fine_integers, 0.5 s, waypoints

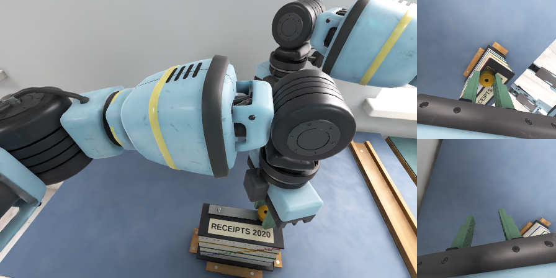R 616 -154 923, 1 2 -100, -81 -59 -1, 45. L 384 -97 898, 0 0 -100, -98 -22 0, 26. Base. Head 0 44. Camera 221 0 1231, 72 0 -69, 0 -100 0
61605,-15378,92279,-27862,14144,45,4529,38411,-9741,89822,24497,-19664,-75,2592,0,0,0,-17,7680

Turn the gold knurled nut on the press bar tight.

61629,-15405,92253,-27862,14145,51,4529,38436,-9782,89831,30418,-7951,47,4092,-3,-8,-4,-20,7680
